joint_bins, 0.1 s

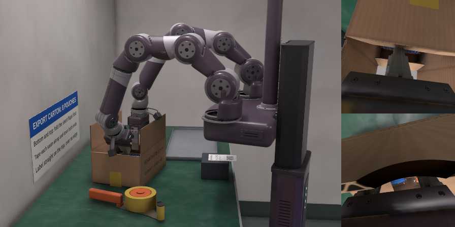R joints -27 46 20 84 -2 29 25, 459 8 128, 2 -1 -100, -6 100 -1, 70. L joints 11 43 35 82 -117 -48 27, 459 114 133, 4 -67 -74, 100 6 0, 0. Torso joints 764. Base. Camera -318 1508 658, 38 -90 -23, -92 -39 0

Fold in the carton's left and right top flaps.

127 129 128 127 128 129 130 224 128 129 128 128 128 128 128 0 128 128 128 128
